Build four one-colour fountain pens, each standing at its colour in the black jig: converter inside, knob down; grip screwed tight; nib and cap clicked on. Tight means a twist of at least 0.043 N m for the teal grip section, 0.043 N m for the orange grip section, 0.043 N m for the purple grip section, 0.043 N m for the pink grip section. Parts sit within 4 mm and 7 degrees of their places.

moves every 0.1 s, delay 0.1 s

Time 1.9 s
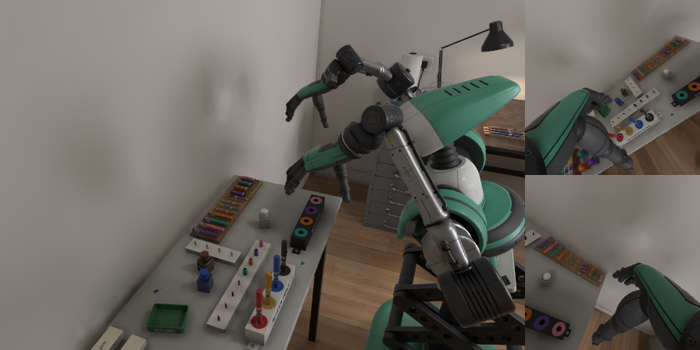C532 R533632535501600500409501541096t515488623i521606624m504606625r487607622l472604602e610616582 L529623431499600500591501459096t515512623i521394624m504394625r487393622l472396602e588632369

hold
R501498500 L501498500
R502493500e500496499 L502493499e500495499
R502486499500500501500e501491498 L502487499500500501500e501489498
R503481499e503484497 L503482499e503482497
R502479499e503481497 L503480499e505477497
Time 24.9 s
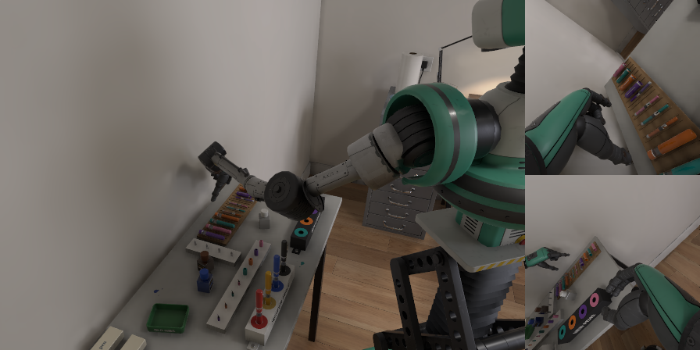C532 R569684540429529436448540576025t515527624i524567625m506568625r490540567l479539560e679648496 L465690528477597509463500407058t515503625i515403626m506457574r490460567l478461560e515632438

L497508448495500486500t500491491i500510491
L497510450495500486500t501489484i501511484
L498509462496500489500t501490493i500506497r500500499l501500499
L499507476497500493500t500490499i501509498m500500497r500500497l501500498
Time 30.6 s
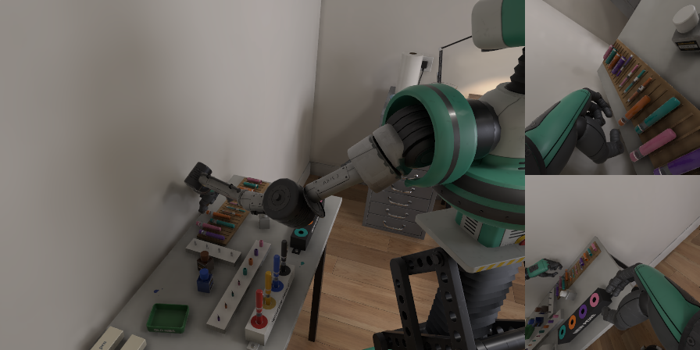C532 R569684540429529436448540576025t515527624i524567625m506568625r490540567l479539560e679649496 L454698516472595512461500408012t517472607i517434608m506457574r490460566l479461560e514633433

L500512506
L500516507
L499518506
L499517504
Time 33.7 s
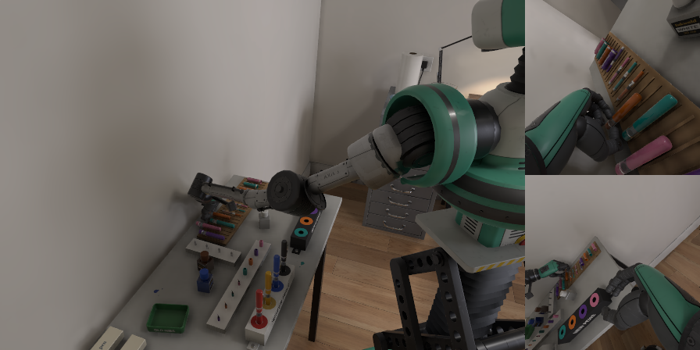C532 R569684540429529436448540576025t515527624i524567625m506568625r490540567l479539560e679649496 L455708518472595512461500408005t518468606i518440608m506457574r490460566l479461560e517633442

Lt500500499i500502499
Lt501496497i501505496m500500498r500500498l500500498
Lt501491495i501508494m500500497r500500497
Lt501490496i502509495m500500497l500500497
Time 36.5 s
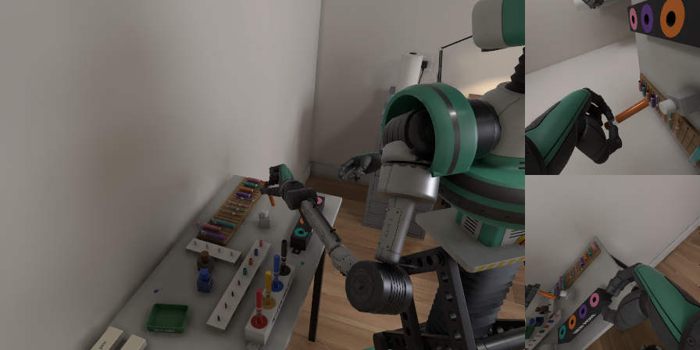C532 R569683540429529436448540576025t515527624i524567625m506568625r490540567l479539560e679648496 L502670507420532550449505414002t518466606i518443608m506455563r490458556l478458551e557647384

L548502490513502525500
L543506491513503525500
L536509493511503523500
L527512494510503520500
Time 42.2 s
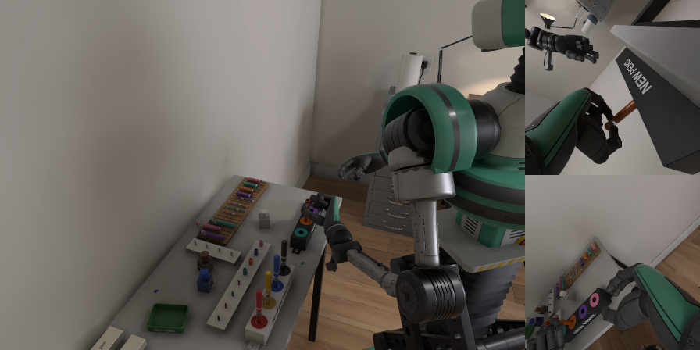C532 R569683540429529436448540576025t515527624i524567625m506568625r490540567l479539560e679649496 L531681501421480558441499419002t518466606i519443607m506455563r490457556l478459551e577647382

L500503500
L500508500
L500513500e495504505
L500516500
L500515499500500501500
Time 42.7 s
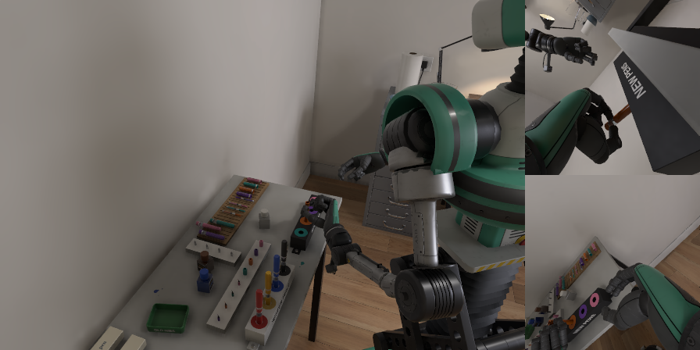C532 R569683540429529436448540576025t515527624i524567625m506568625r490540567l479539560e679649496 L531684501421480558441499419002t518466606i519443607m506455563r490457556l478459551e576648383

L501510500
hold
L500501500
hold
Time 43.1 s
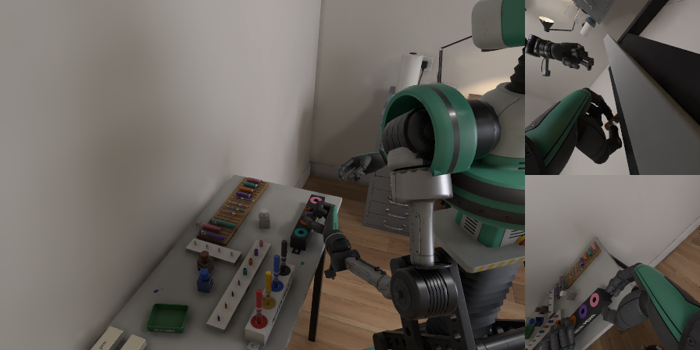C532 R569683540429529436448540576025t515527624i524567625m506568625r490540567l479539560e679649496 L531688501421479558441498419002t518466606i519443607m506455563r490457556l478459551e575650385

hold
Lt501493496i501508496
Lt500497499i500503499
Lt500501500i500499500e496499499
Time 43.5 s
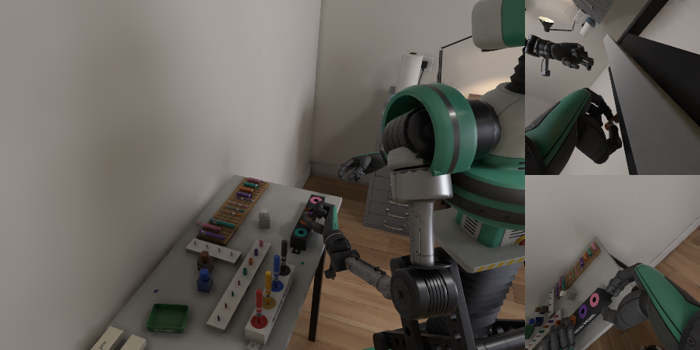C532 R569683540429529436448540576025t515527624i524567625m506568625r490540567l479539560e679649496 L531688501421479558441498419002t518466606i519443608m506455563r490457556l478459551e575650385

Lt500502500
Lt500502500i500499499
Lt500503500i500498500
Lt499506500i499493500m500501502r500501501l500501501
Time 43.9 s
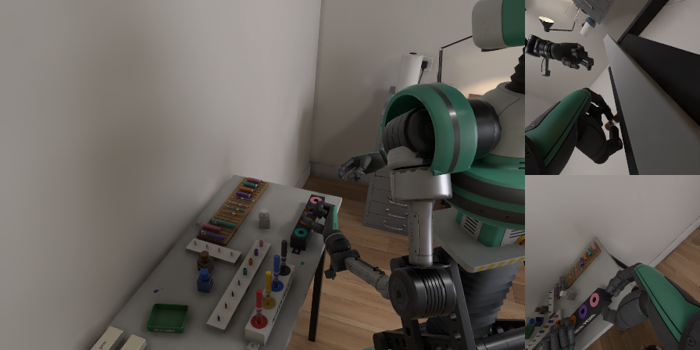C532 R569684540429529436448540576025t515527624i524567625m506568625r490540567l479539560e679648496 L531688501421479558441498419005t518468606i518441608m506455563r490457556l478459551e574649385

Lt499506501i499492500m500501505r500500503l501502503
Lt499502500i499495500m500500506r500501504l501502505
Lm500500506r500503505l500501503
Lm500500506r500503504l500500502
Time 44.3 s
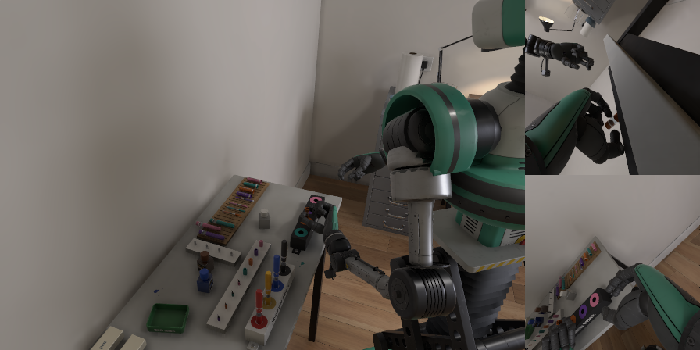C532 R569684540429529436448540576025t515527624i524567625m506568625r490540567l479539560e679648496 L531688501421479558441498419014t517474607i517434608m506456567r490458559l479460554e574649385

Lm500501505r500502504l500500502
Lr500500502e495500498
L500497500r500500502
L500494500m500500501r500500502l500500502e493497496
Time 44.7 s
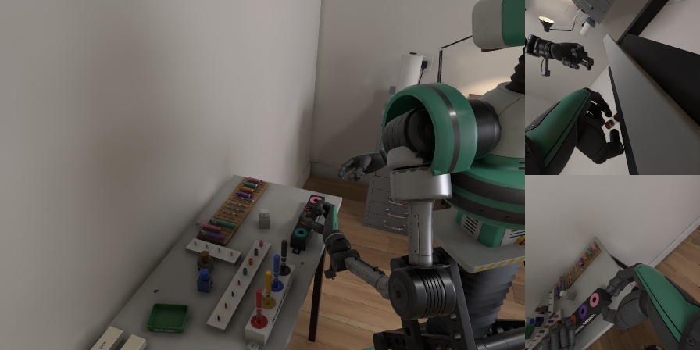C532 R569683540429529436448540576025t515527624i524567625m506568625r490540567l479539560e679648496 L531688501421479558441498419013t517473606i517434608m506457573r490461564l478461557e573649385

L499485500500500499500e493494492
L497476500499499497500r500499501e496491488
L489467499496498491500l501500501e502488484
L479461499493498486500e504487483
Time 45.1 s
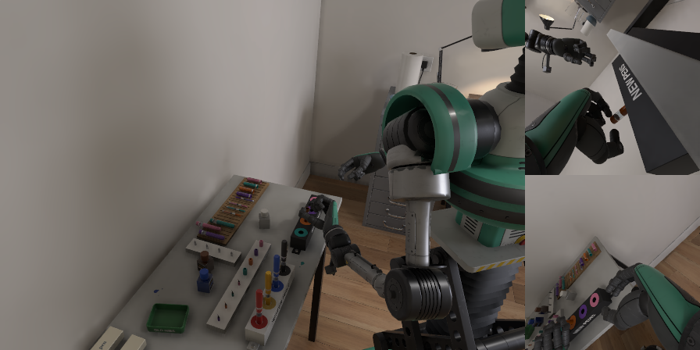C532 R569684540429529436448540576025t515527624i524567625m506568625r490540567l479539560e679648496 L530683501420481557442499419012t517472606i517434608m506457574r490460566l478461559e571647382

L468461499491498481500
L460466499489497478500
L453475498489497477500
L447484498488497477500
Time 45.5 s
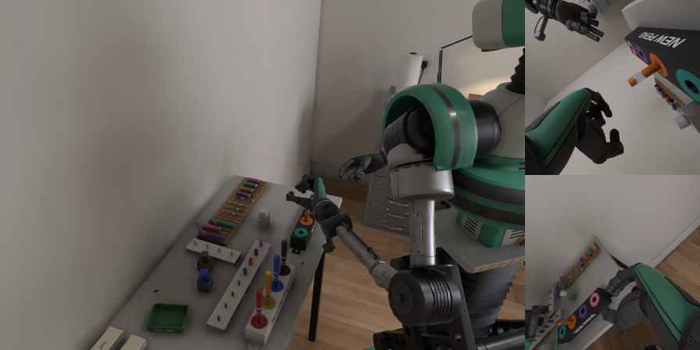C532 R569683540429529436448540576025t515527624i524567625m506568625r490540567l479539560e679649496 L518669501417509555445502417012t517472606i517434608m506457574r490460566l479461559e571644377

L442494498488496477500
L440501498488496477500
L439509498488496477500
L439514498488496478500e439487519
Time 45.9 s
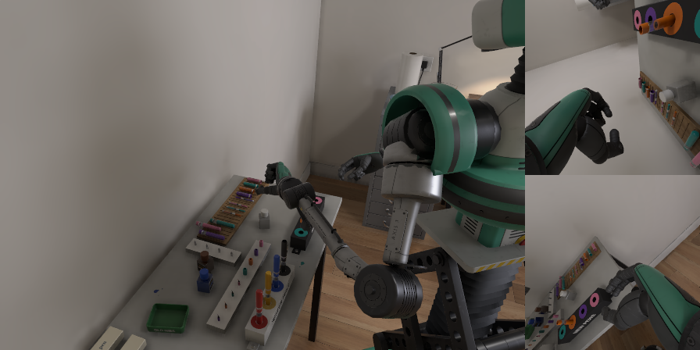C532 R569683540429529436448540576025t515527624i524567625m506568625r490540567l479539560e679649496 L495667501423544546450504414012t517472606i517434608m506457574r490460566l479461559e553645382

L440520498489496478500e445486524
L442525498489496478500e453489532
L446531499489497478500e458490538
L450536499489497479500e461489544
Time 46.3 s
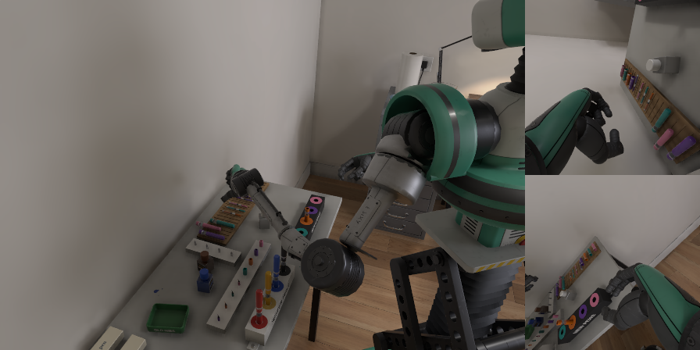C532 R569684540429529436449540576025t515527624i524567625m506568625r490540567l479539560e679648496 L470676500440573532456504410012t517472606i517434608m506457574r490460566l479461559e530639393

L456539499489496479500
L463539498490496481500
L474531498492497485500
L484521499495498491500
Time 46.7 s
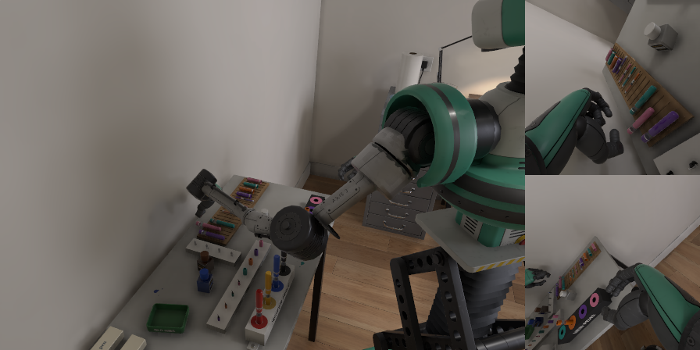C532 R569684540429529436449540576025t515527624i524567625m506568625r490540567l479539560e679648496 L453692500463591517461501408012t517472606i517434608m506457574r490460566l479461559e517635413

L493510499497499496500
L499504499
hold
hold
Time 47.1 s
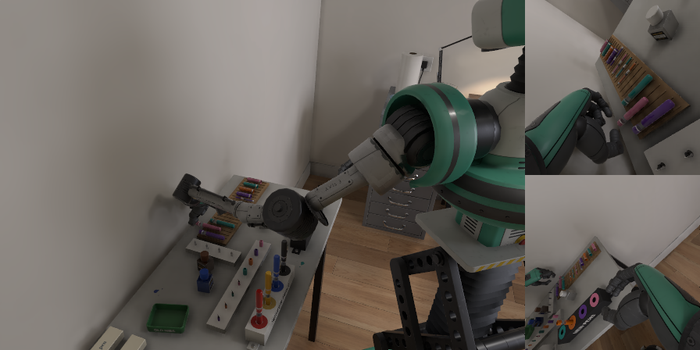C532 R569684540429529436448540576025t515527624i524567625m506568625r490540567l479539560e679648496 L449698500472595512462500408012t517472606i517434608m506457574r490460566l479461559e514633423

L500503502
L499506504
L499511507
L499515508
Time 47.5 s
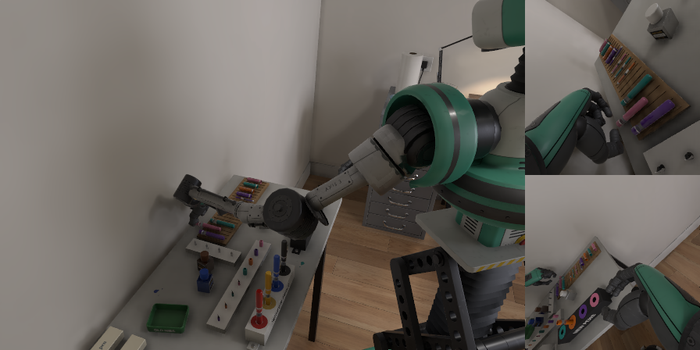C532 R569684540429529436448540576025t515527624i524567625m506568625r490540567l479539560e679648496 L449699501471595512462500408012t517472606i517434608m506457574r490460566l479461559e514633424

L500516507500501500500
L500515505
L500514502
L499513500
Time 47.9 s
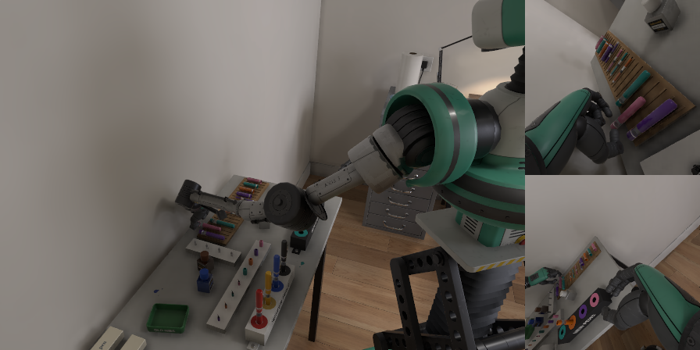C532 R569684540429529436448540576025t515527624i524567625m506568625r490540567l479539560e679648496 L449705504472595512461500408012t517472606i517434608m506457574r490460566l479461559e515634431

L500511500
L500509501
L500507500
L500505499
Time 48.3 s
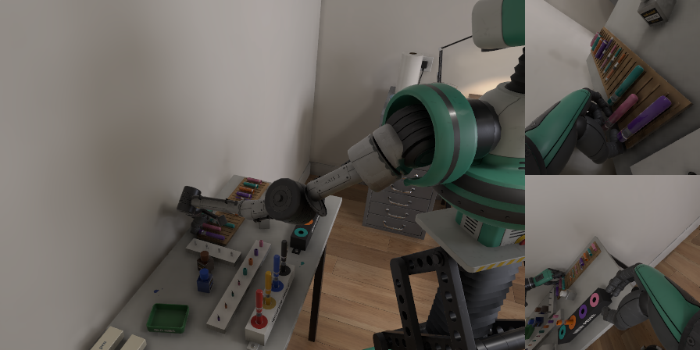C532 R569684540429529436448540576025t515527624i524567625m506568625r490540567l479539560e679648496 L449710504472595512461500408012t517472606i517434608m506457574r490460566l479461559e515634435

hold
Lt501500500i500499501
hold
hold
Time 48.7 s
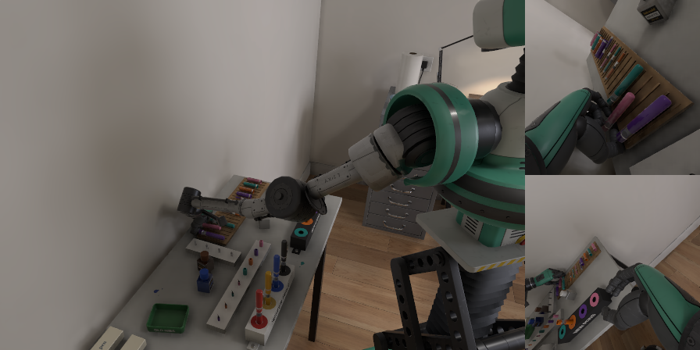C532 R569683540429529436448540576025t515527624i524567625m506568625r490540567l479539560e679648496 L449710504471595512461500408012t517472606i517434607m506457574r490460566l479461559e515633436

hold
L501501499i500499502
L501497499t501501501
L500495499
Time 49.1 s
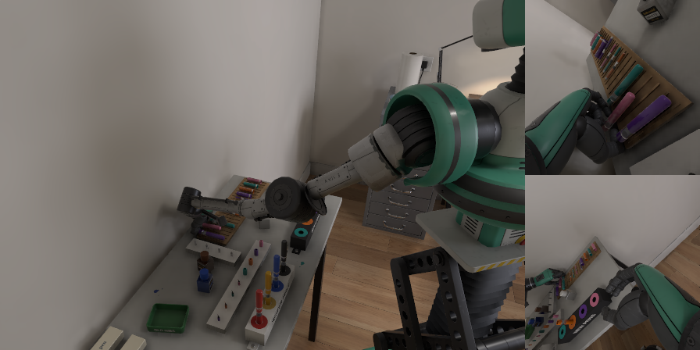C532 R569684540429529436448540576025t515527624i524567625m506568625r490540567l479539560e679648496 L449710504472595512461500408012t518472606i518434607m506457574r490460566l479461559e515633436

L500494500
L500495500
Li500501499
hold
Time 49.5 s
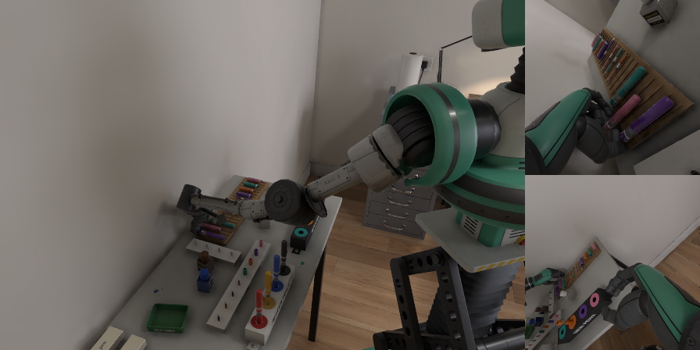C532 R569683540429529436448540576025t515527624i524567625m506568625r490540567l479539560e679648496 L449708504471595512461500408013t518473607i518433609m506457574r490460566l479461559e515634434

hold
Lt499494500i500505500
hold
Li501505500
Li501505500
Li501505500
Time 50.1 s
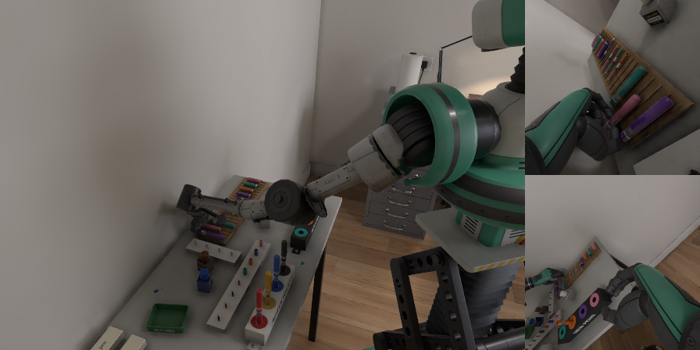C532 R569684540429529436448540576025t515527624i524567625m506568625r490540567l479539560e679648496 L449708504472595512461500408006t517468607i518438608m506457574r490460566l479461559e515634434

Lt500499499i500505500
Lt501501499i500502499
Lt501496497i501505497m500500498r500500498l500500499
Lt502491495i502508494m500500497r500500497l500500497
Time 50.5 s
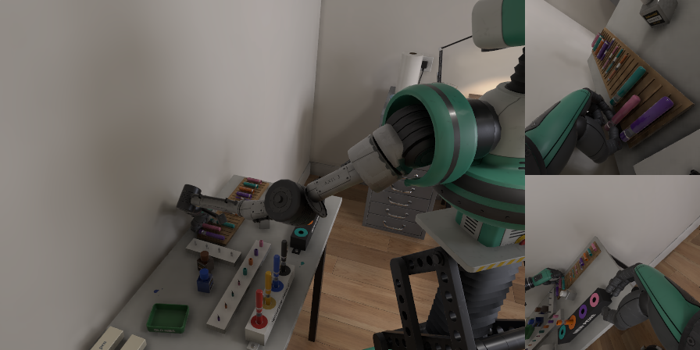C532 R569684540429529436448540576025t515527624i524567625m506568625r490540567l479539560e679648496 L449708504472595512461500408004t517468607i518442608m506457574r490460566l479461559e515634434

Lt501490495i502509495m500500497
Lt501490496i502510495m500500497r500500497l501500497
Lm500500497r500500497l501499498
Lm500500497l501499498
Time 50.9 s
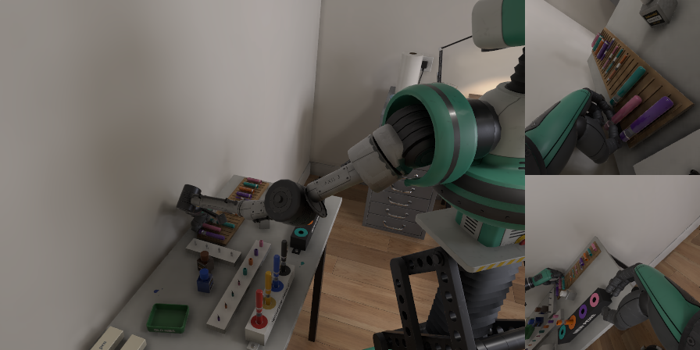C532 R569684540429529436448540576025t515527624i524567625m506568625r490540567l479539560e679648496 L449708504472595512461500408001t518466605i520443607m506457571r491460563l479461556e515634434

Lm500500497r499500497l500500498
hold
Lm500500497r500499497l500500498
L500499500
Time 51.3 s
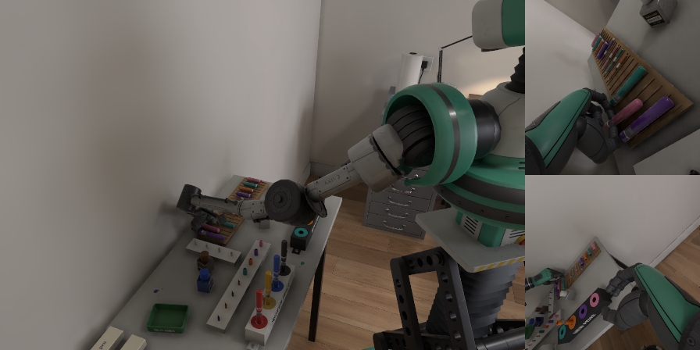C532 R569684540429529436448540576025t515527624i524567625m506568625r490540567l479539560e679648496 L449708504472595512461500408001t517465606i521443608m506456567r490460559l479460553e515634434

Lm500500497r500499498l500499498
L500495500
L500490500
L502483500501500501500i499510494m500499499r500499499l500499499
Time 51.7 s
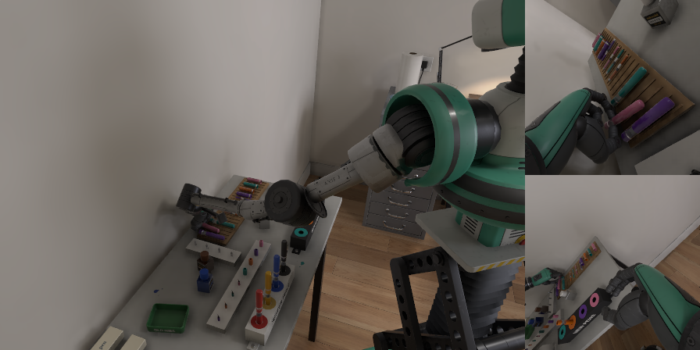C532 R569684540429529436448540576025t515527624i524567625m506568625r490540567l479539560e679648496 L449707504471595512461500408001t517465606i521443608m506456564r490459557l479459551e515634433

L505476501502500503500
L513470502504501508500
L523466505507502513500t502491496i502510495r499498499
L534466507509503517500
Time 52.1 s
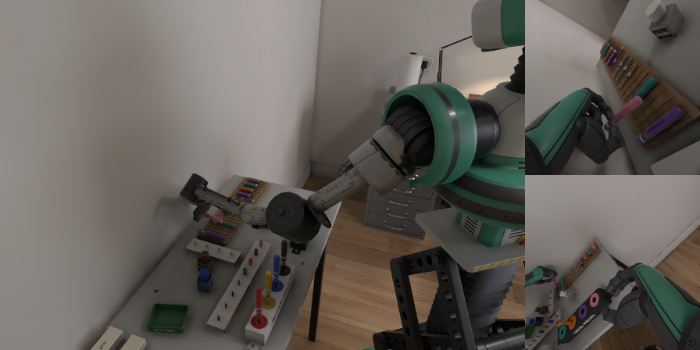C532 R569684540429529436448540576025t515527624i524567625m506568625r490540567l479539560e679648496 L452697505464592516461501408001t517466606i519443607m506455563r490458556l478458551e516635423

L543467510511503520500
L551469513511503521500
L556472514512503521500
L557475515512503521500e545524478
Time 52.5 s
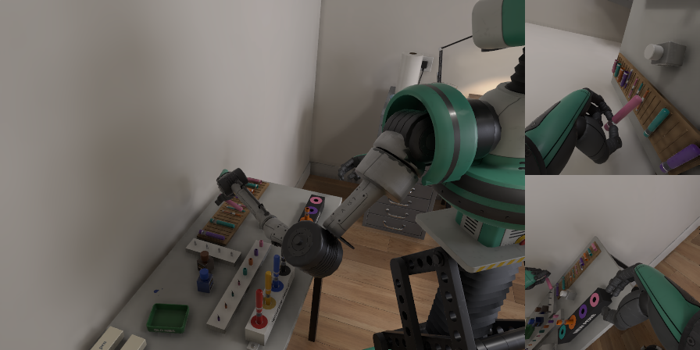C532 R569683540429529436448540576025t515527624i524567625m506568625r490540567l479539560e679648496 L469683509442575531456503410002t518466606i518443608m506455563r490457556l478458551e524639402

L559480515512503521500e554530488
L559483516511502521500e560530496
L560487517511502521500e563525500
L560489517511503521500e565519503
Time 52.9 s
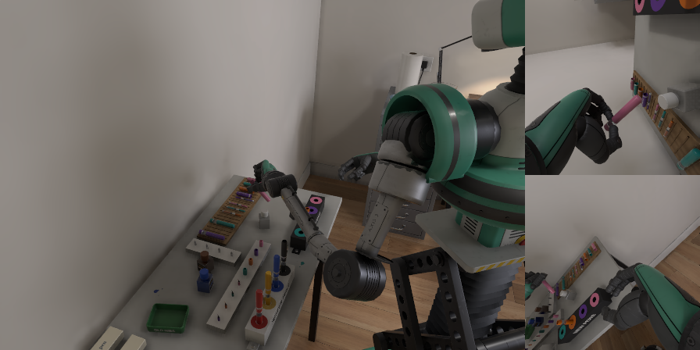C532 R569683540429529436448540576025t515527624i524567625m506568625r490540567l479539560e679649496 L493674515425549544452505412002t518466606i518443608m506455563r490457556l478458551e544649395

L560492517511503522500
L559496516511503522500
L557499516512503522500
L554503516512503523500
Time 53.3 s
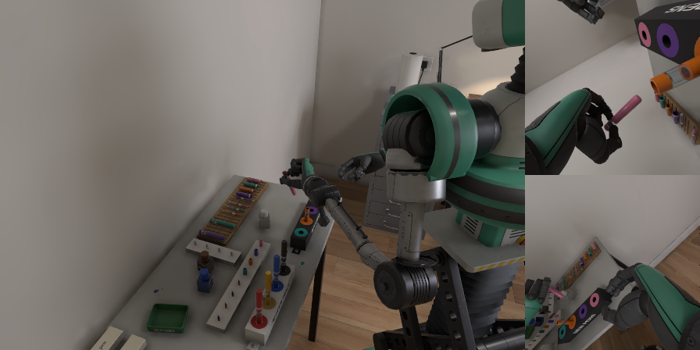C532 R569683540429529436448540576025t515527624i524567625m506568625r490540567l479539560e679648496 L518669521417516553447504415002t518466606i518443608m506455563r490457556l478458551e571655397

L550506515512503523500e526501509
L543508513511503522500e508503509
L531510509510502519500e494504508
L520510506508502514500e490504508
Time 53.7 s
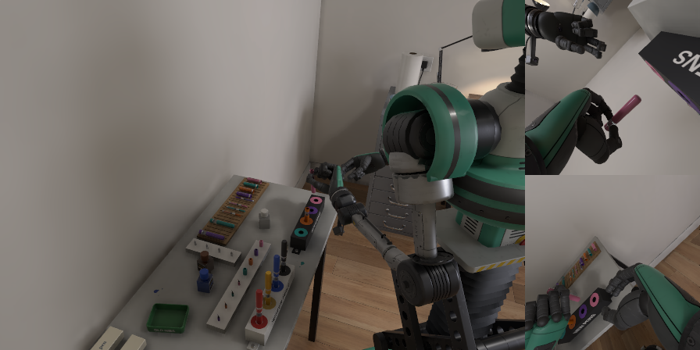C532 R569684540429529436448540576025t515527624i524567625m506568625r490540567l479539560e679649496 L538671527419481556443501418002t518466606i519443608m506455563r490457556l478458551e583656400

L510507503504502508500
L504504501501501504500
hold
hold
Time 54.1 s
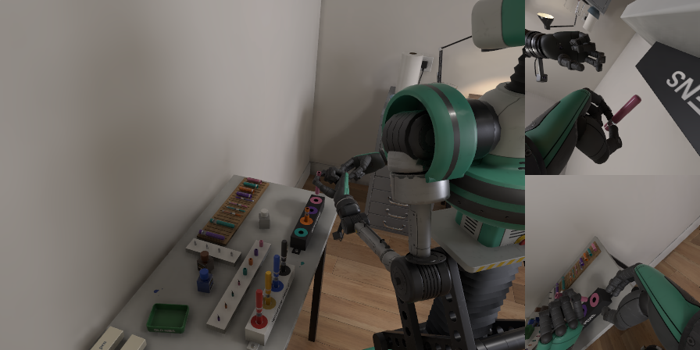C532 R569684540429529436448540576025t515527624i524567625m506568625r490540567l479539560e679648496 L542673528423469556442500419002t518466606i519443608m506455563r490457556l478458551e581657402

hold
L500502501
L499506501
L499510501t500491496i502511494
L499512501499500500500
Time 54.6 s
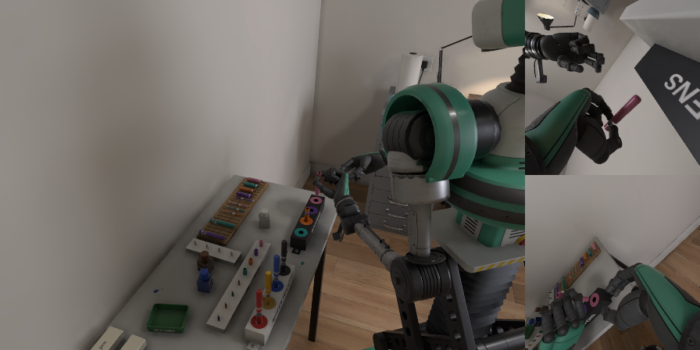C532 R569684540429529436448540576025t515527624i524567625m506568625r490540567l479539560e679648496 L542674528423469556441500419002t518466606i519443608m506455563r490457556l478458551e580657403

L499512502
L499511501
L500509500
L500506500
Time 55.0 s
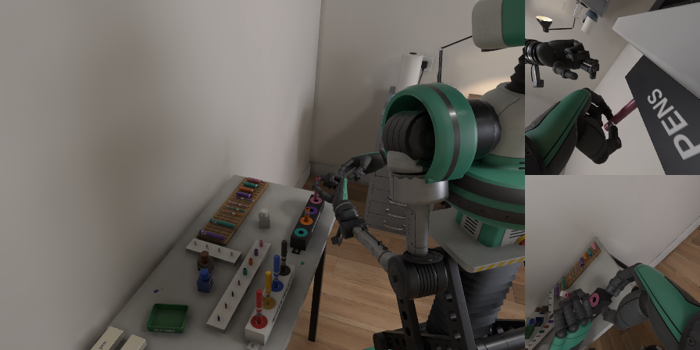C532 R569683540429529436448540576025t515527624i524567625m506568625r490540567l479539560e679648496 L542679529423470556441499419002t517466606i519443608m506455563r490457556l478458551e580658405

L500504500
L500503500
hold
hold
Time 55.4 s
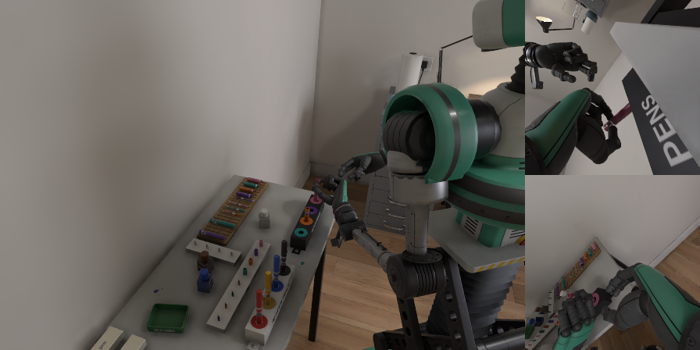C532 R569683540429529436448540576025t515527624i524567625m506568625r490540567l479539560e679648496 L542680529423469556441499419001t516466606i518443608m506455563r490457556l478458551e579658405

L500500499
L500497499
L500492500
L500486500
